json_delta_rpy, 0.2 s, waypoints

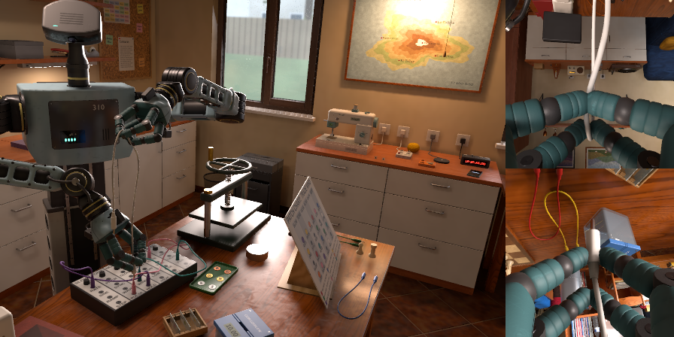R 569 -8 1003, 50 41 -76, -50 86 13, 5, tips 19 -7 131, 19 13 131, -19 5 130, -19 -5 130. L 551 -13 1287, 44 -75 -50, 86 51 0, 0, tips 19 4 110, 19 -7 110, -19 -6 129, -19 7 129. Base. Camera 1401 -274 1509, -78 54 -30, 55 83 6

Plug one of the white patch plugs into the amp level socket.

{"right": {"position": {"x": -26.5, "y": -15.0, "z": 8.3}, "grip": 0.00, "thumb": {"thumb_x": 0.1, "thumb_y": 14.8, "thumb_z": -7.8}, "index": {"index_x": 0.0, "index_y": -24.2, "index_z": -12.7}, "middle": {"middle_x": 0.0, "middle_y": -20.5, "middle_z": -12.1}, "ring": {"ring_x": 0.0, "ring_y": 20.4, "ring_z": -12.2}}, "left": {"position": {"x": 0.0, "y": 0.1, "z": 0.0}, "thumb": {"thumb_x": 0.0, "thumb_y": -14.5, "thumb_z": -13.0}, "index": {"index_x": 0.0, "index_y": 21.5, "index_z": -22.7}, "middle": {"middle_x": 0.0, "middle_y": 3.7, "middle_z": -1.5}, "ring": {"ring_x": 0.0, "ring_y": -4.0, "ring_z": -1.6}}}
